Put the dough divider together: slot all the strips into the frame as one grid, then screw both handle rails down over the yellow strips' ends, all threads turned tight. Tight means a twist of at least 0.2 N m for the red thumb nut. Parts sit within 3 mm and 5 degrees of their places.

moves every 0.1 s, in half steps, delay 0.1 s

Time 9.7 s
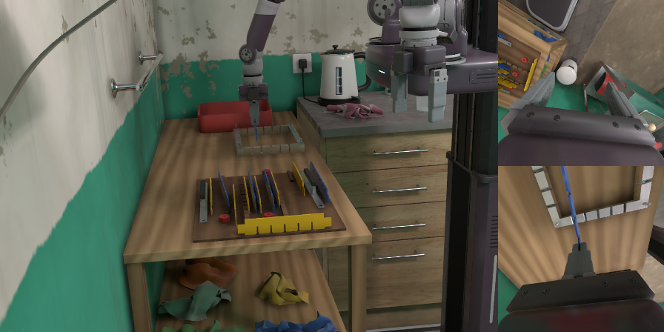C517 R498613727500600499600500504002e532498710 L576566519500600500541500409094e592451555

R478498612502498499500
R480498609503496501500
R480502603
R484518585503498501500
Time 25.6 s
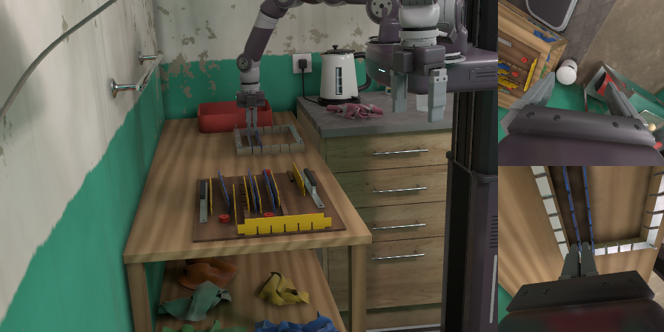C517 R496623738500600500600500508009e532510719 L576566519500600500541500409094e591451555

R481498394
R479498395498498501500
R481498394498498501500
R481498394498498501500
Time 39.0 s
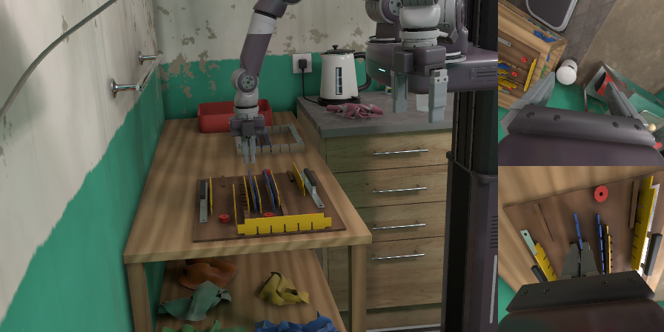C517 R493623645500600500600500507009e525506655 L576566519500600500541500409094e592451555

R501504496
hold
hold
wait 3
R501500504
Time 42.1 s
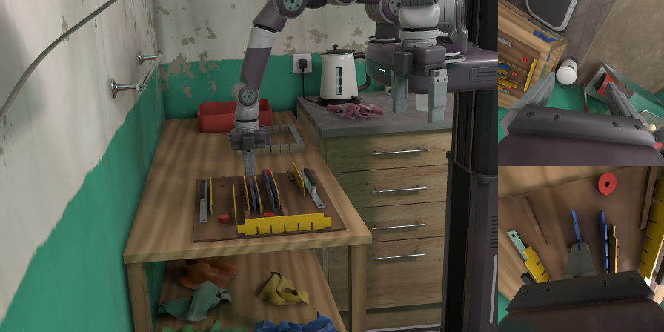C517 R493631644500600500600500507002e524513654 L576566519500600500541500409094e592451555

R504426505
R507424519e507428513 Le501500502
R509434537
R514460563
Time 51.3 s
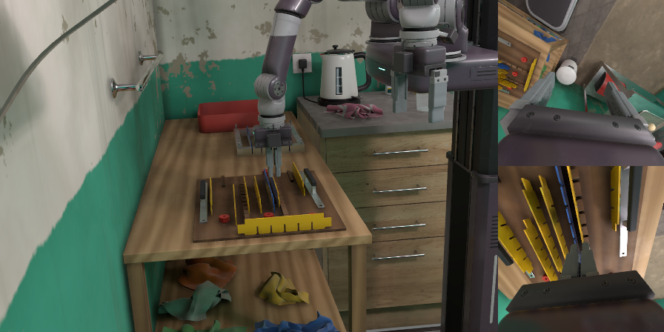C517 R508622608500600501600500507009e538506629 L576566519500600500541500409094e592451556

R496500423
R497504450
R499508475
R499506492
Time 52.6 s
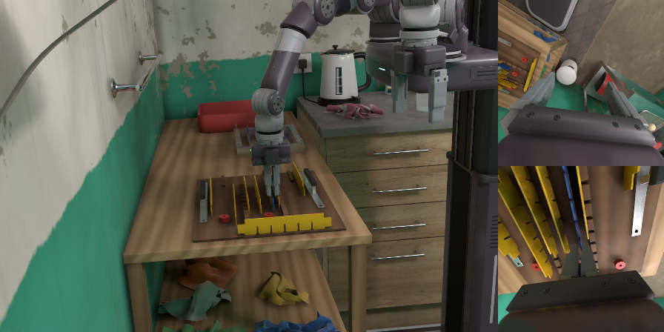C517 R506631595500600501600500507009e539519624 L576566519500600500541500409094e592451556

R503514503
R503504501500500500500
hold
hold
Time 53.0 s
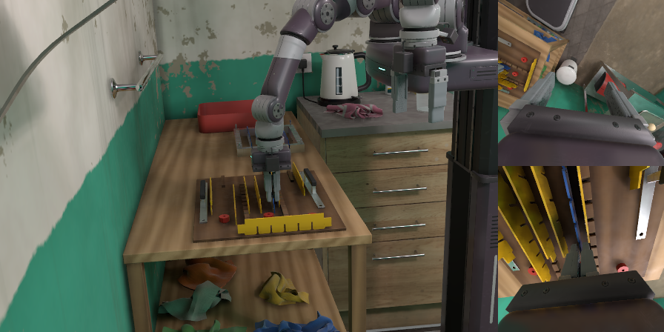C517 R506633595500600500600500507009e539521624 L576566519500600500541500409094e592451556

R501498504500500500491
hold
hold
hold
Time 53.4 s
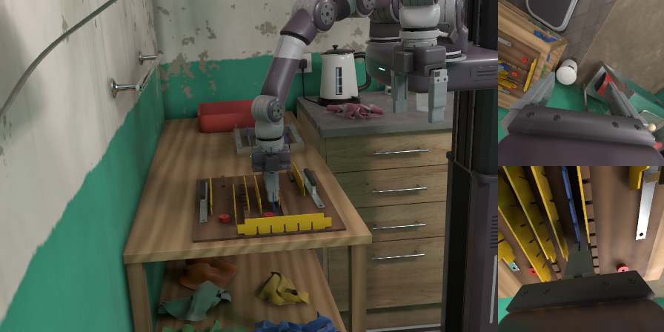C517 R506633596500600500600500507002e539521624 L576566519500600500541500409094e592451556

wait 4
R503498503
hold
R501498504
hold
hold
R503486503
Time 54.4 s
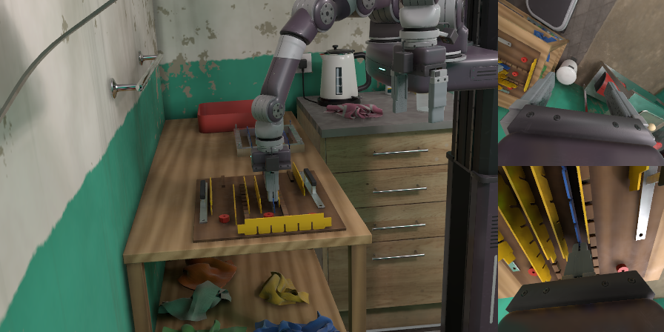C517 R506633596500600500600500507002e539521624 L576566519500600500541500409094e592451556

R503470503
R501444502
R501424504
R502422518
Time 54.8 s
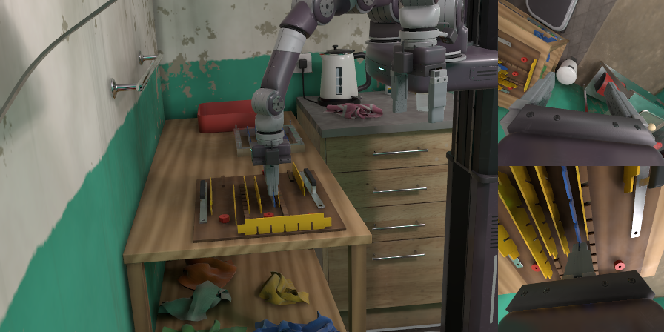C517 R506624596500600500600500507002e540511625 L576566519500600500541500409094e592451556

R505436537
R505460562
R507482585
R509496601
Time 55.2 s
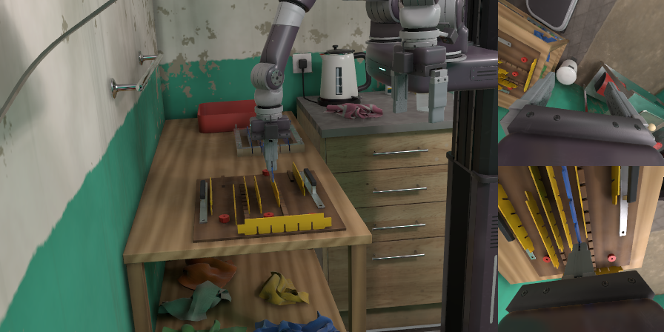C517 R507614606500600500600500507002e538498631 L576566519500600500541500409094e592451556

R511498607
R512498610
R510498611
R510500611
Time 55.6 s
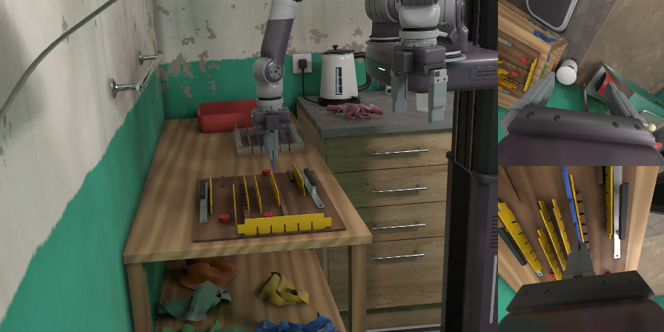C517 R509613625500600499600500507002e535493640 L576566519500600500541500409094e592451556

R511500609
R510500611
R510498611
R510498611
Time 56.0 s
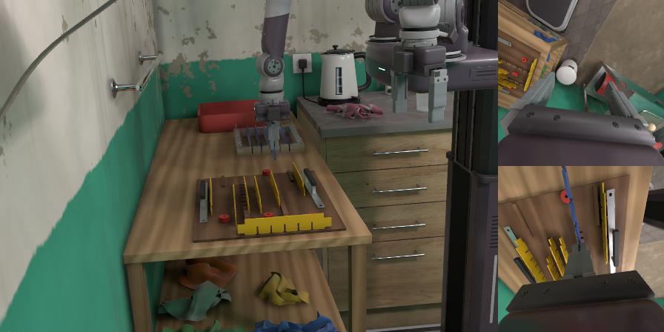C517 R511613648500600499600500507002e531490655 L576566519500600500541500409094e592451555

R510500611
R510500611
R512500610
R510498611
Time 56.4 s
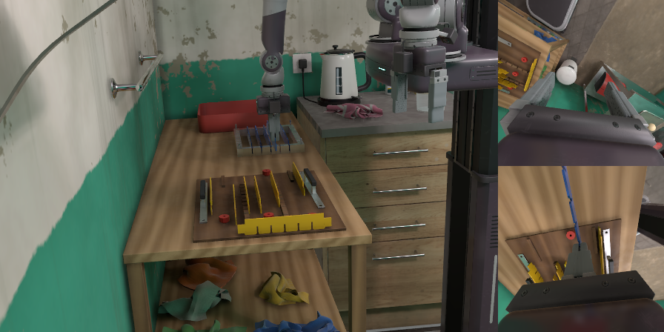C517 R514613674501600499600500507002e529488677 L576566519500600500541500409094e592451555

R509498609
R510498611
R510500611
R511500613
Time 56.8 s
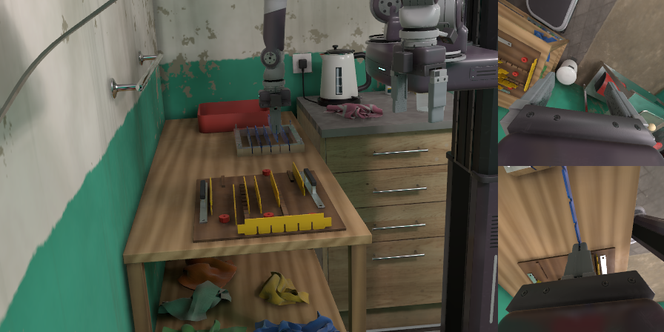C517 R516613697500600499600500507002e531488696 L576566519500600500541500409094e592451555

R512500610
R510498611
R511500609
R510506605
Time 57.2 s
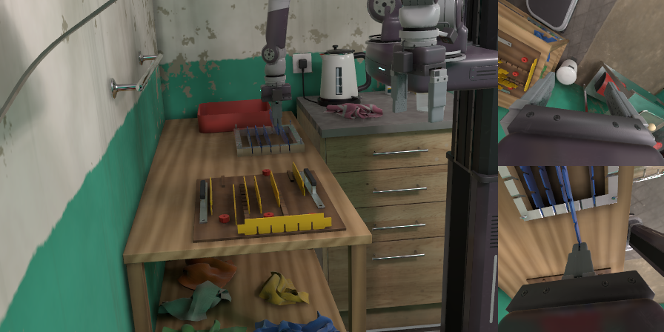C517 R518613720500600499600500507002e537490712 L576566519500600500541500409094e592451555

R510516592
R506534570
R503548544
R502542523
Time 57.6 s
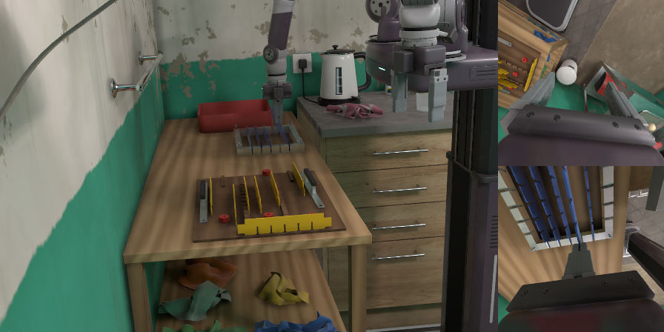C517 R520618736501600499600499507002e539496721 L576566519500600500541500409094e592451555

R501528508
R503514501
hold
R502498499
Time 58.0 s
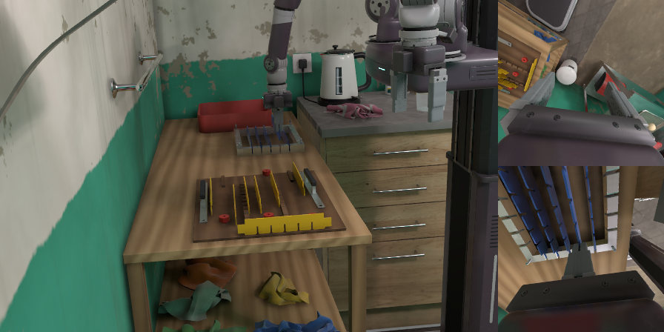C517 R520625739501600500600499507002e539502723 L576566519500600500541500409094e592451555

hold
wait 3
R501498497
hold
hold
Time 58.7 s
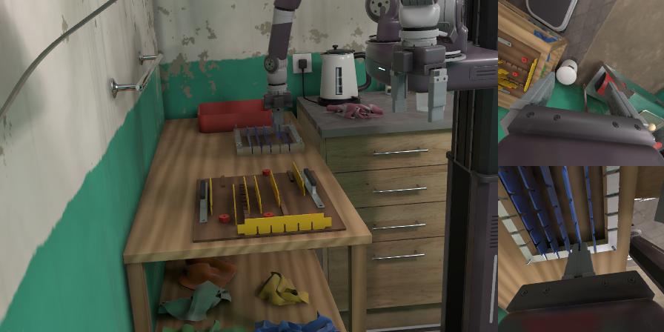C517 R520625738501600500600499507002e539502723 L576566519500600500541500409094e592451555

hold
R499510498
R499522496
R499532496
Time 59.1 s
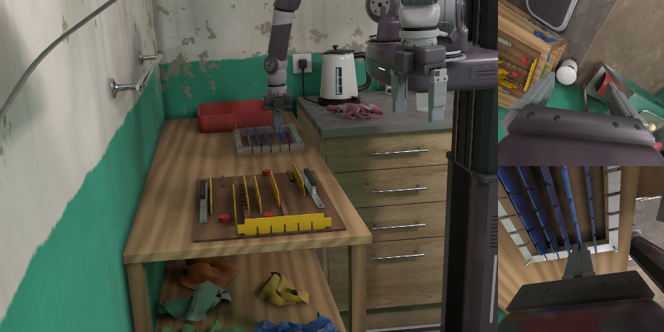C517 R519627738501600500600499507002e538505723 L576566519500600500541500409094e592451555

R499536498
R502532499
R503524501501500502500
hold
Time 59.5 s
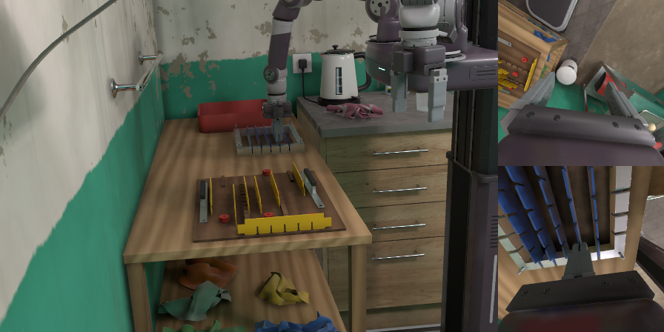C517 R519634738501600500600499507002e537511724 L576566519500600500541500409094e592451555

R500502500
hold
hold
R503500501500500500510
R503500501500500500508
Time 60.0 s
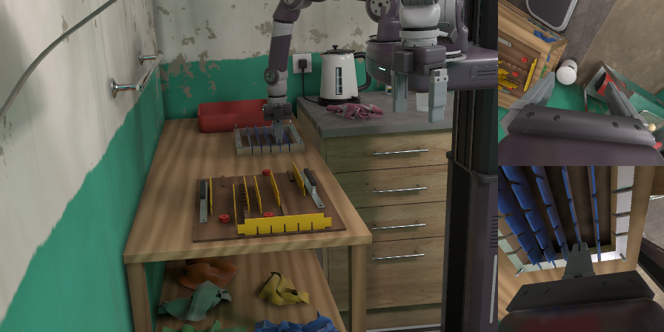C517 R519634738500600500600500507002e537512724 L576566519500600500541500409094e592451555

hold
hold
R502496499
R502484499
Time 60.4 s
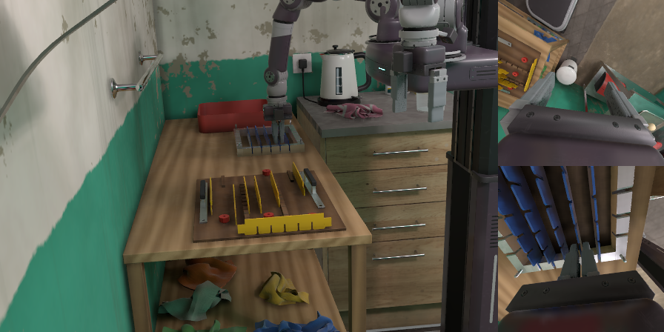C517 R519635738500600500600500507010e537512724 L576566519500600500541500409094e592451555

R501470497
R502450487
R506440470
R509456442e487448469 Le501500502
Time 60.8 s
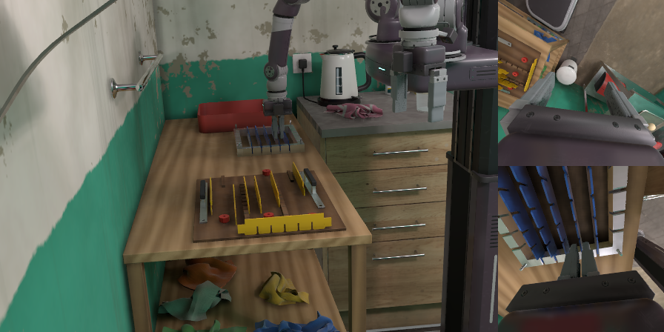C517 R519627736500600500600500507010e538502721 L576566519500600500541500409094e592451555

R510478416
R510494399
R510498392
R511500390
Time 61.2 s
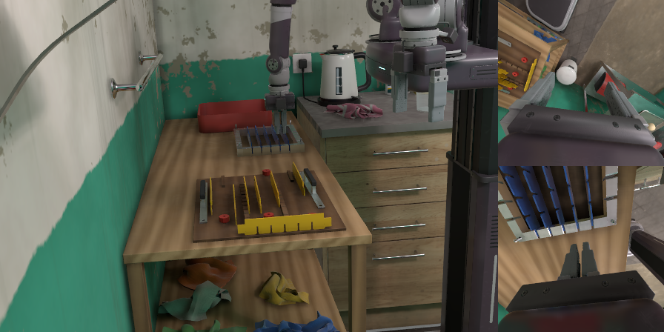C517 R521623718500600500600500507010e532497709 L576566519500600500541500409094e592451556

R513500387
R513500387e472496410 Le501500502
R510498390e480496407
R508498391e488498402
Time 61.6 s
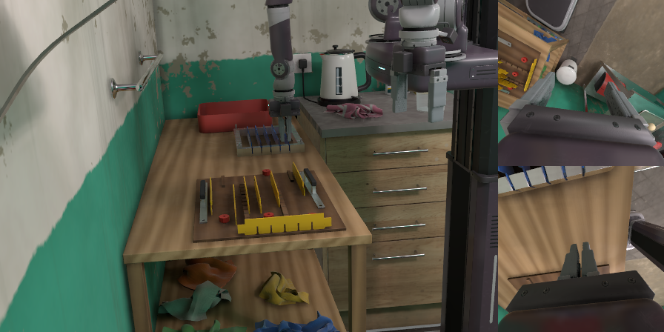C517 R523623697500600501600500507010e528496695 L576566519500600500541500409094e592451556

R511498388e495500398
R513500389e499502396
R513500393e506502398
R511500407e511502411
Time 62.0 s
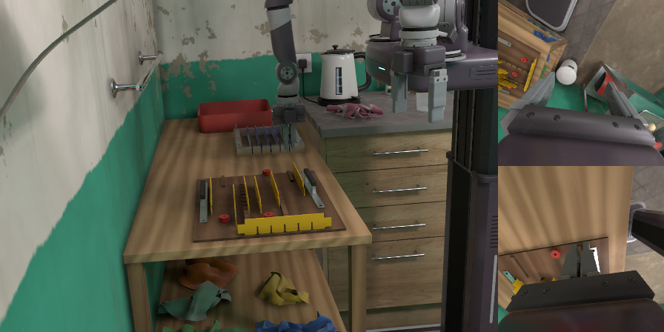C517 R525623670500600501600500507010e527496667 L576566519500600500541500409094e592451556

R510500426e514502431
R507504453e508506457
R504510475e502510476
R502508493e499510492
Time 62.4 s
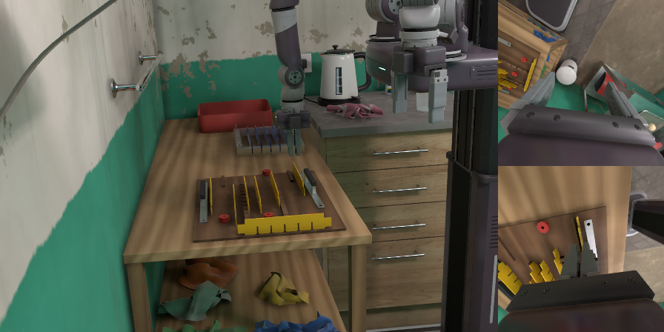C517 R526623657500600501600500507010e529496657 L576566519500600500541500409094e592451556

R500502500e500504500
Re500500500
hold
R503500503
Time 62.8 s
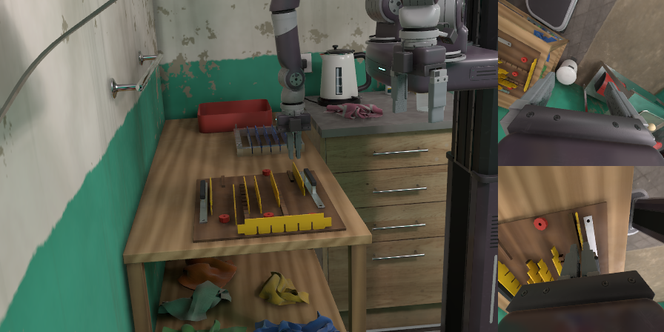C517 R526624656500600500600500507010e529497656 L576566519500600500541500409094e592451556

R501504510
R501510521
R500518534
R500526542
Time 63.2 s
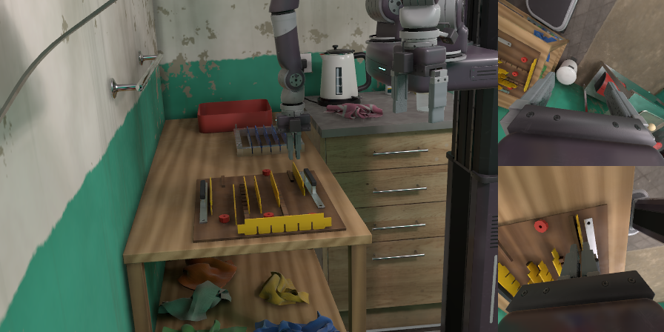C517 R526626658500600500600500507010e527500660 L576566519500600500541500409094e592451556

R499528532
R501526515
R501518504
R502508499
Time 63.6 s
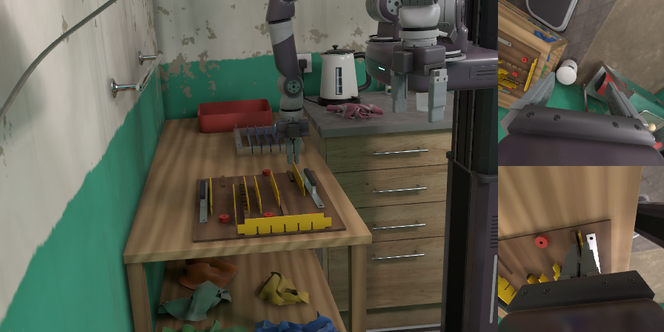C517 R526632664501600500600500507010e525505663 L576566519500600500541500409094e592451556

hold
hold
hold
R501500502500500500490
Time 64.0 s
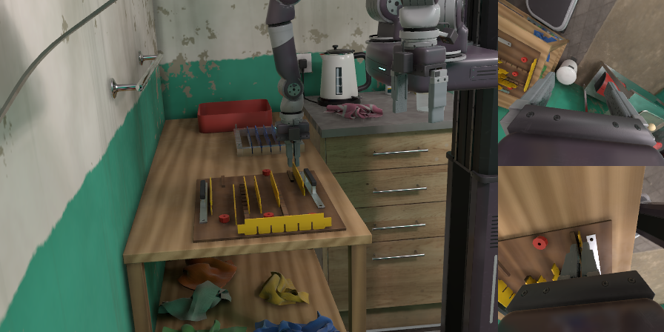C517 R526632663500600500600500507010e525506663 L576566519500600500541500409094e592451556

hold
R503498501
hold
hold
hold
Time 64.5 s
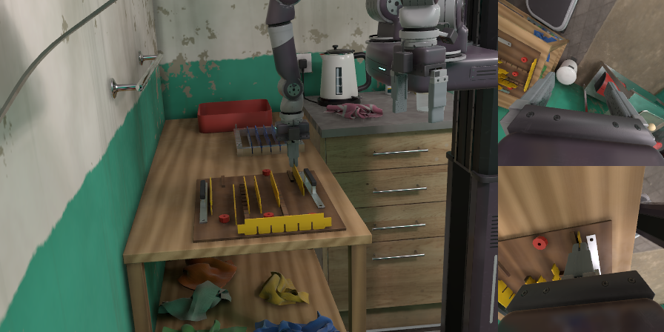C517 R526633663500600500600500507002e525506663 L576566519500600500541500409094e592451556

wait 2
R501500504
hold
R503498503
hold
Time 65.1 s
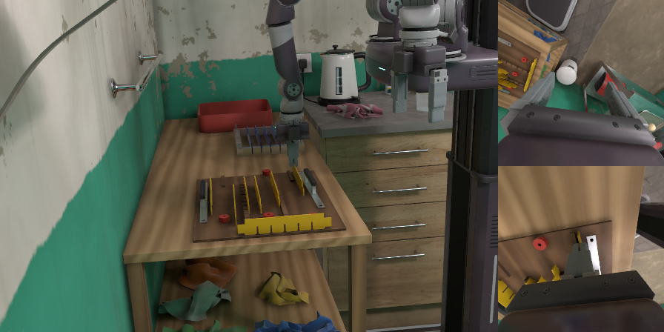C517 R526633664500600500600500507002e525506663 L576566519500600500541500409094e592451556

hold
R501486502
R501470502
R503444501
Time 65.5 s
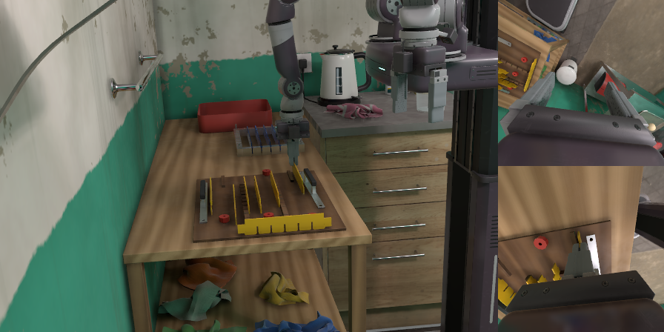C517 R526630664500600500600500507002e526503663 L576566519500600500541500409094e592451556

R503426503
R504426518500504500500
R505436538500510500500
R507460566499520498500
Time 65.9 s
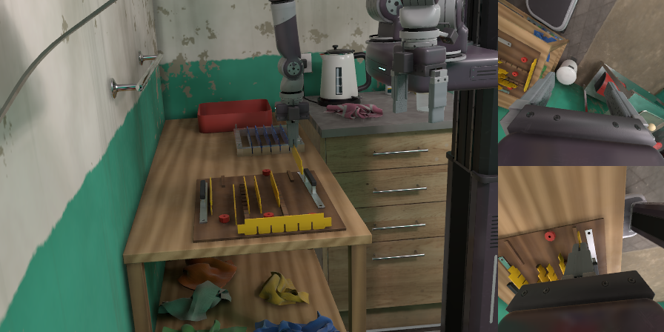C517 R526616666500600500600500505002e529491665 L576566519500600500541500409094e592451556

R506484589499526498500
R509498603500532500500
R509500609500534500500
R509500609502534499500
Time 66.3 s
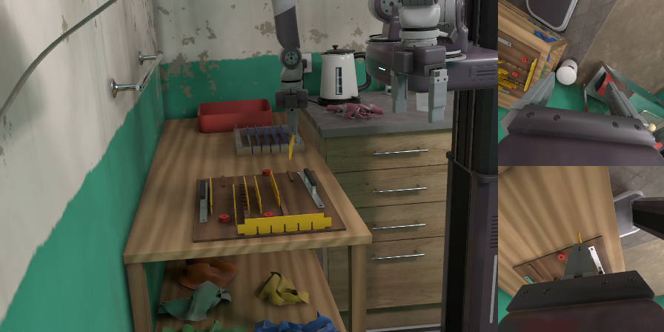C517 R528613688500600499598499482002e531486688 L576566519500600500541500409094e592451556

R511500609502536499500
R511498609503538501500
R509498609503538501500
R508500610500538500500
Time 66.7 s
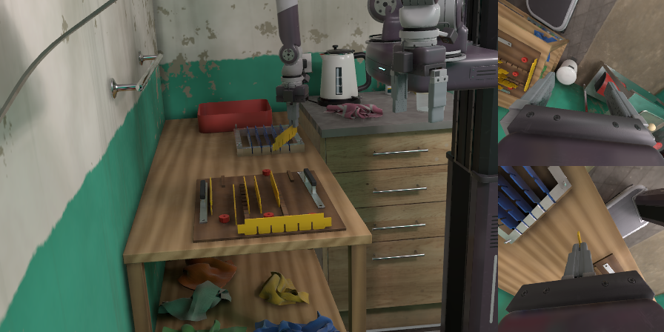C517 R530613708500600500591500459002e535487703 L576566519500600500541500409094e592451556

R508500610500538500500
R506500606501538502500
R506500606501538502500
R506498604500538500500
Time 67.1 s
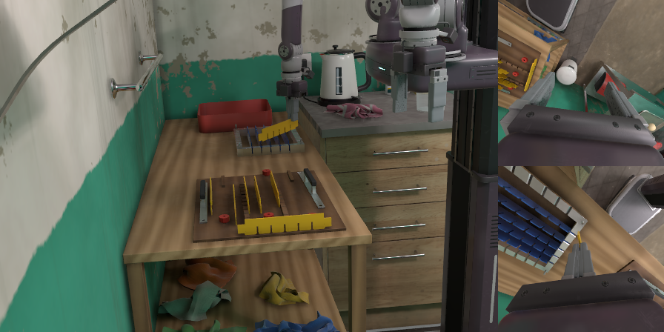C517 R531613730500600499577500436002e542488719 L576566519500600500541500409094e592451556

R505498602502538499500
R503500599502536499500
R502500599502538499500
R499500598502538499500
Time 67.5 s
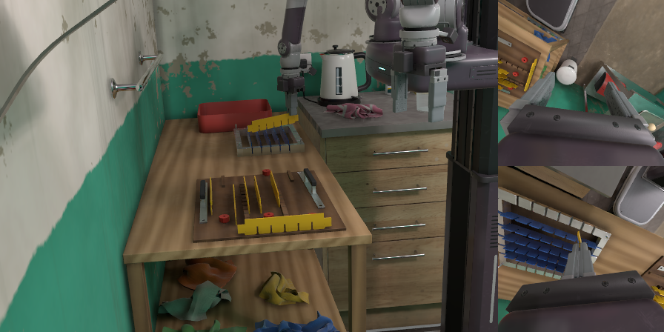C517 R532614752500600499556499417002e549492730 L576566519500600500541500409094e592451556

R496500597500536500500
R495498593501536502500
R493498594503538501500
R493502592502536499500
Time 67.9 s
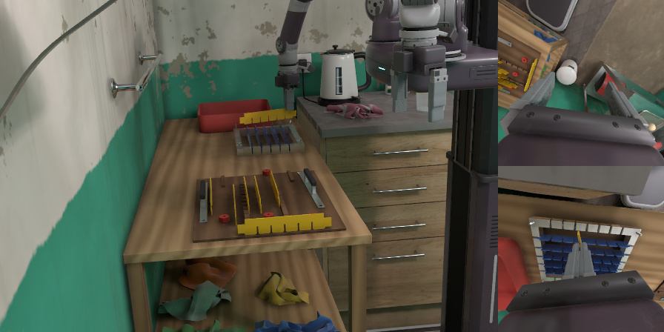C517 R531614775500600499528499404002e554502740 L576566519500600500541500409094e592451556

R492508584502534499500
R493526564503526501500
R494542543501518502500
R497542520
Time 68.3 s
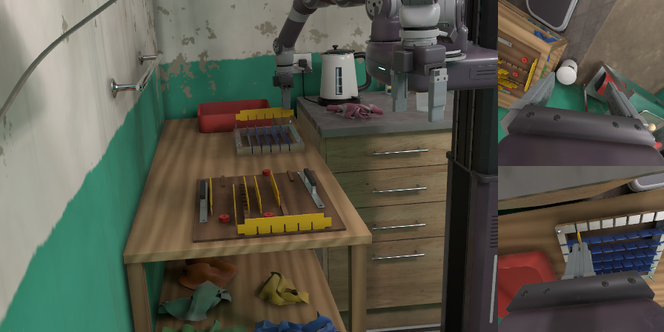C517 R530618789501600499510499400002e556512744 L576566520500600500541500409094e592451556

R499530504
R499514498503500501500
hold
R501498497
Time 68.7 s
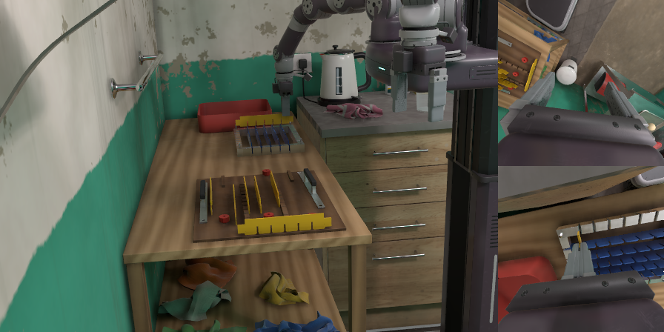C517 R529623791500600500507500400002e556522745 L576566520500600500541500409094e592451556

hold
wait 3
R499496496
hold
R501498497
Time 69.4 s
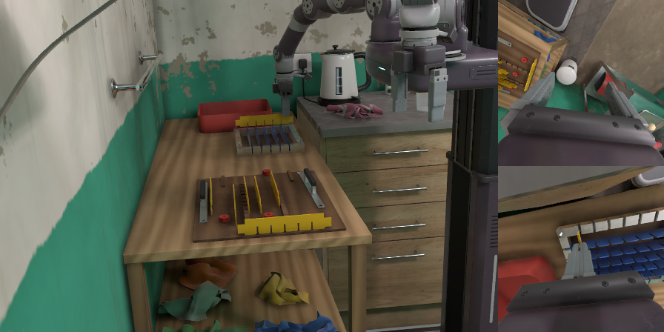C517 R529623791500600500507500400002e556521745 L576566519500600500541500409094e592451556

hold
hold
R502506499
R501516497
R501524497
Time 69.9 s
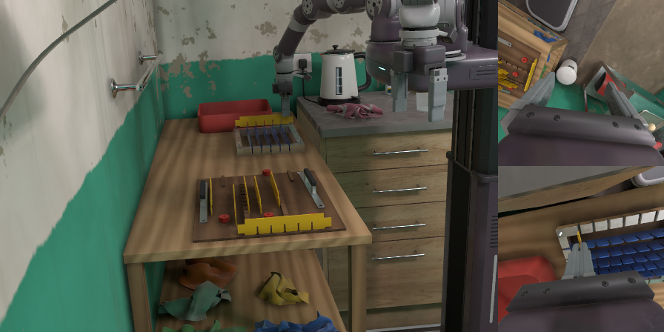C517 R529624791500600500507500400002e556522745 L576566519500600500541500409094e592451556

R500528500
R502532499
R501532497
R501526497502500499500
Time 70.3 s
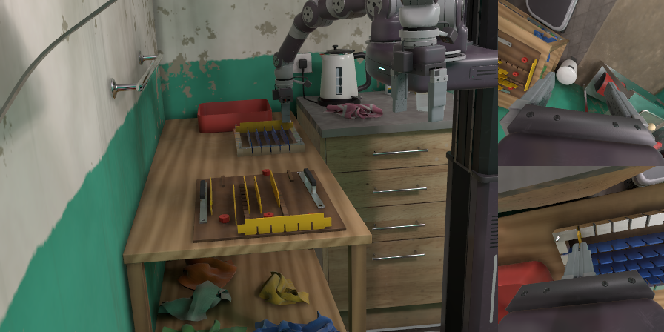C517 R529631790500600500507500400002e556531745 L576566519500600500541500409094e592451556

R502518499
R502508499
hold
hold
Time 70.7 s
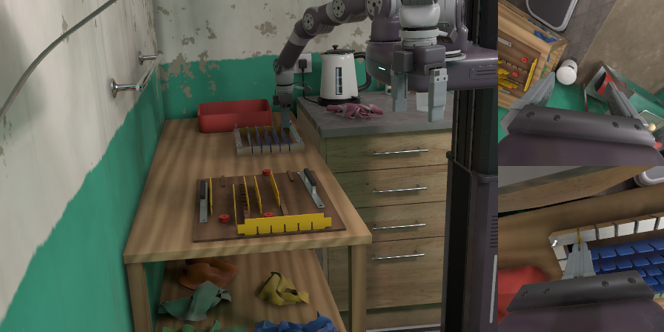C517 R529635790501600500507500400002e556534744 L576566519500600500541500409094e592451556

hold
R502502499500500500510
R502502499500500500508
hold
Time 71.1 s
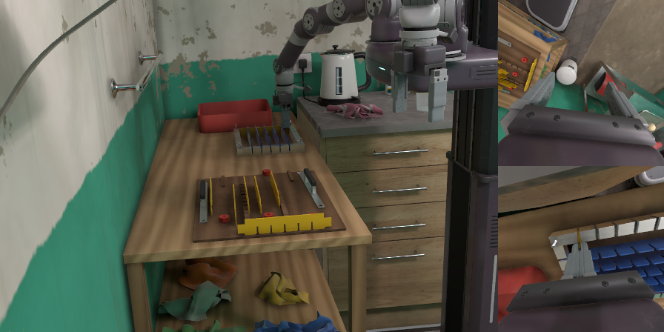C517 R529635790501600500507500400012e556534744 L576566519500600500541500409094e592451556

hold
R501494497
R501482497
R501468496500502500500
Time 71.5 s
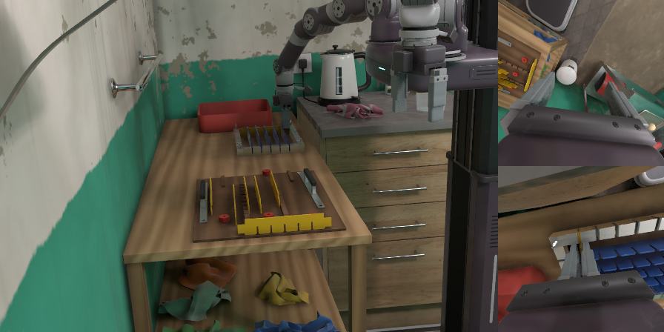C517 R529634790501600500507500400010e556533744 L576566519500600500541500409094e592451556

R499448485500506500500
R497438467500510500500
R493452439500518500500
R490478412498526501500
